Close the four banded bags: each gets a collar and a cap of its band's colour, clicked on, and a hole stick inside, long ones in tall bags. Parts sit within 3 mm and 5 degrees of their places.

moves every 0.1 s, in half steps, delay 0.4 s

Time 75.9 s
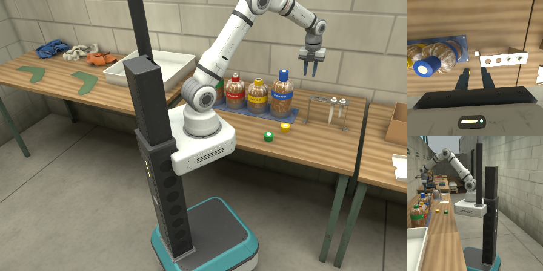C537 R619682592500600501590500456028e546580553

R586538446
R581538449
R561536460
R537530473
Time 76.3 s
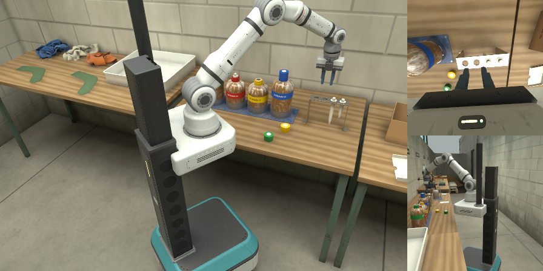C537 R637689581500600501590501456028e559590549

R518518490
hold
hold
hold
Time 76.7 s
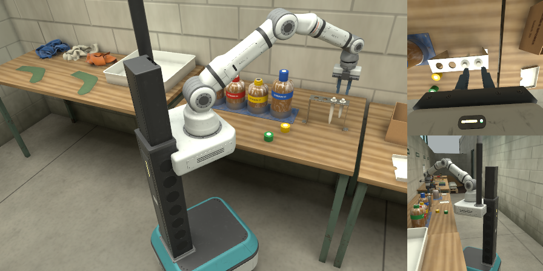C537 R650697572499600500590501456028e568602546

hold
R500514502500500500497
R499530504500502500500
R498538502
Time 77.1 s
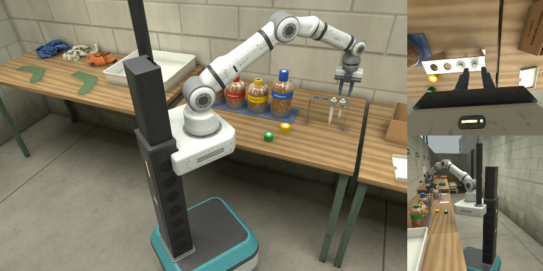C537 R650698572500600500590500456028e569602546

R498534502
R500522500
R500512500
hold
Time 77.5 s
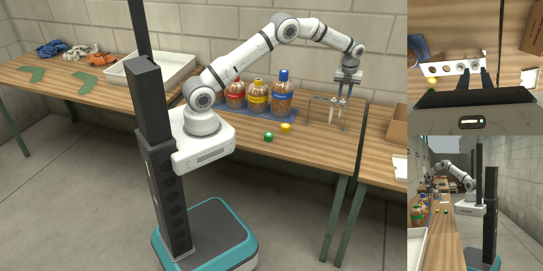C537 R650702573499600500589501455025e570605547

R500502498
R500500500500500500475
R500500500
hold
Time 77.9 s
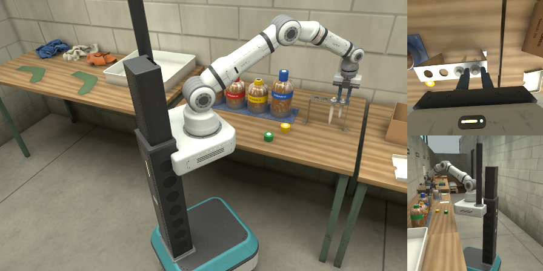C537 R650706573500600500589500455025e570606547

hold
hold
hold
hold
hold
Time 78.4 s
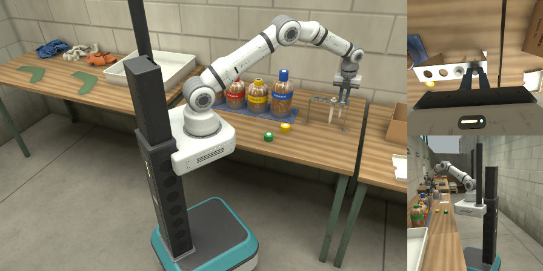C537 R651706573500600500589500455013e571606547

R498472500
R498442500
R498410500
R500396498
R496388501
R489388505
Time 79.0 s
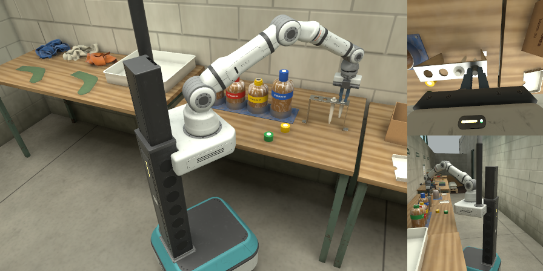C537 R650701573500600500589500455012e569604547

R471394517
R453406527
R433422538
R420438545
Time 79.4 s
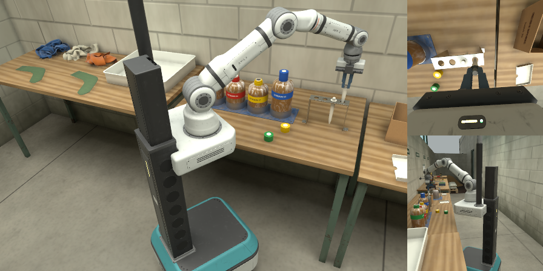C537 R650679573500600500589500455012e564595546

R411452551
R408462554
R406470556
R406476556
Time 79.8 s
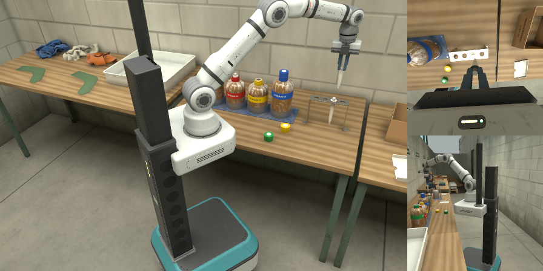C537 R637662580500600500589500455012e552583547

R404482557
R402486557
R402488557
R402490557
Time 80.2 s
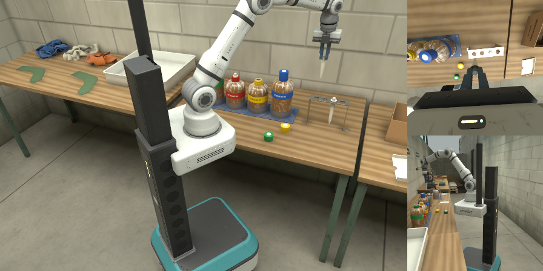C537 R621656590500600500589500455012e539573549

R402492557
R402496557
R402502557
R404508557
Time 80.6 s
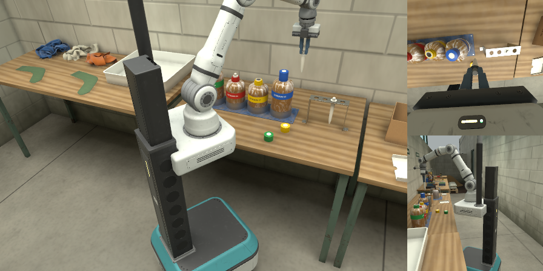C537 R598653603500600500589500455012e526566551

R404516557
R408528554
R417548550502498500500
R431566540
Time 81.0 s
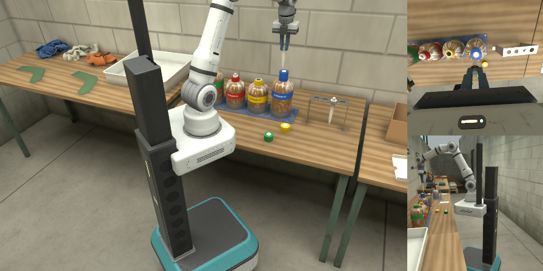C537 R581653613500600499589500455012e516563552

R458566524
R482554510500500502500
R495530503
hold
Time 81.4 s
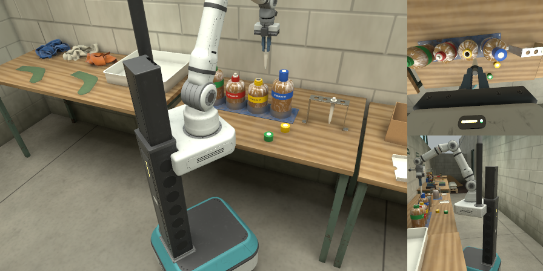C537 R561662625501600500590499455012e511563556

hold
hold
R502520500
R502540500
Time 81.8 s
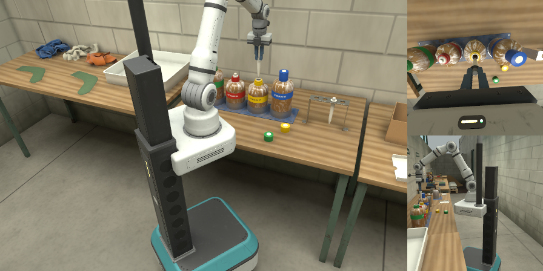C537 R558670626500600500590500455012e512564559

R500562500
R500572500
R500586500
R502588500
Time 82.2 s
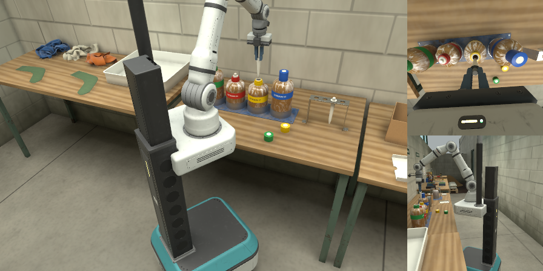C537 R558674626500600500590500455012e513565561

R500570500
R500542500
R498518500
hold
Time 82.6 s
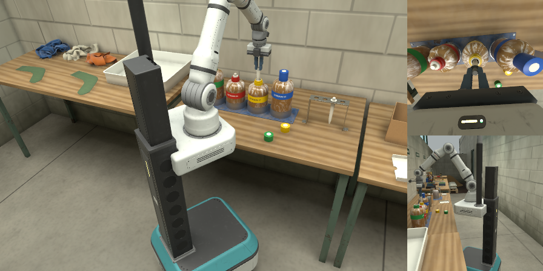C537 R559690626500600500590500455012e518571568

hold
hold
hold
R500498498500500500510
